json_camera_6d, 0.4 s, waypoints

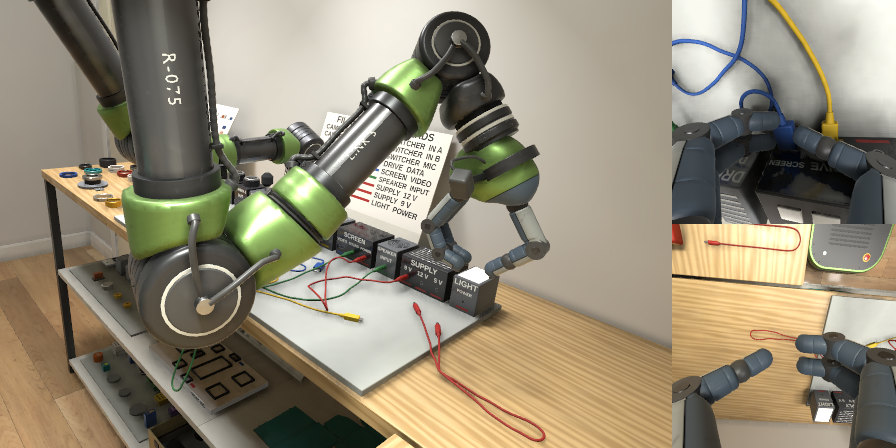R 158 54 541, -7 94 33, -81 -25 53, 20, tips 0 -19 130, 12 18 131, -12 18 131. L -79 31 1171, 13 98 16, -48 -9 88, 12, tips 0 16 128, 12 -12 130, -12 -14 132. Base. Camera 447, 7 -94 -33
{"right": {"position": [0.158, 0.054, 0.541], "rotation": [-0.582, 0.225, -0.782, -0.810, -0.249, 0.531], "gripper": 0.020, "thumb": [0.000, -0.019, 0.130], "index": [0.012, 0.018, 0.131], "middle": [-0.012, 0.018, 0.131]}, "left": {"position": [-0.079, 0.031, 1.171], "rotation": [-0.871, 0.189, -0.454, -0.475, -0.086, 0.876], "gripper": 0.012, "thumb": [0.000, 0.016, 0.128], "index": [0.012, -0.012, 0.130], "middle": [-0.012, -0.014, 0.132]}, "base": [0.000, 0.000, 0.000]}

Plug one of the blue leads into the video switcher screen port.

{"right": {"position": [0.158, 0.054, 0.541], "rotation": [-0.582, 0.225, -0.782, -0.810, -0.248, 0.531], "gripper": 0.020, "thumb": [0.000, -0.019, 0.130], "index": [0.012, 0.018, 0.131], "middle": [-0.012, 0.018, 0.131]}, "left": {"position": [-0.078, 0.031, 1.171], "rotation": [-0.877, 0.182, -0.444, -0.463, -0.077, 0.883], "gripper": 0.028, "thumb": [0.000, 0.024, 0.130], "index": [0.012, -0.022, 0.131], "middle": [-0.012, -0.022, 0.130]}, "base": [0.000, 0.000, 0.000]}
